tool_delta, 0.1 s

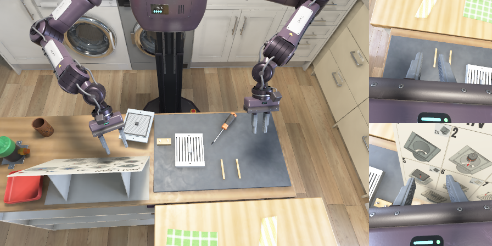R -215 791 334, 27 77 -58, -91 -1 -42, 56. L 303 732 388, 8 76 -64, -99 1 -11, 28. Base. Camera 1000, 4 87 49, 100 -4 0

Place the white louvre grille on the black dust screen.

R499450514517501480500 L500500500 B500500500
